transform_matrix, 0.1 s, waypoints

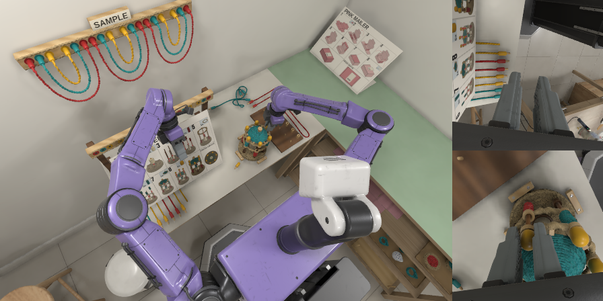R 433 -365 167, 0 0 -100, -91 42 0, 17. L 470 67 312, -50 1 -87, -87 2 50, 19. Base. Camera 122 215 1096, 31 -33 -89, -59 -80 9
right matrix: -0.421 -0.907 0.003 0.433 -0.907 0.421 0.001 -0.365 -0.002 -0.002 -1.000 0.167; gripper: 0.017
left matrix: -0.024 -0.867 -0.498 0.470 -1.000 0.019 0.015 0.067 -0.003 0.499 -0.867 0.312; gripper: 0.019
base: 0.000 0.000 0.000

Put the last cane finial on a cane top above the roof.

right matrix: -0.421 -0.907 0.003 0.433 -0.907 0.421 0.002 -0.364 -0.003 -0.002 -1.000 0.168; gripper: 0.027
left matrix: -0.025 -0.863 -0.505 0.470 -1.000 0.019 0.016 0.067 -0.004 0.505 -0.863 0.313
base: 0.000 0.000 0.001
